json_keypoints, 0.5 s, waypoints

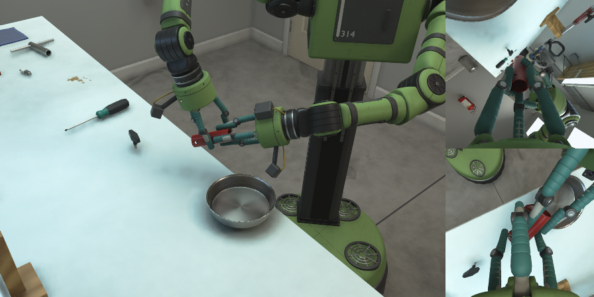R 453 -349 112, 3 35 -94, 57 77 30, 59. L 471 -327 124, -9 -94 -34, 94 -19 29, 27. Camera 1285 -219 712, -79 -10 -60, -13 99 0
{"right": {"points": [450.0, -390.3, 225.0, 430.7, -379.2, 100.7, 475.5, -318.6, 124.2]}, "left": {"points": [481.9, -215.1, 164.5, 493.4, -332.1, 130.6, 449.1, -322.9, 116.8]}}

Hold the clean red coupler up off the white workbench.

{"right": {"points": [450.2, -391.0, 226.6, 426.6, -385.7, 100.0, 479.9, -313.4, 128.0]}, "left": {"points": [481.7, -215.0, 164.4, 480.6, -329.2, 126.5, 461.9, -325.4, 120.7]}}
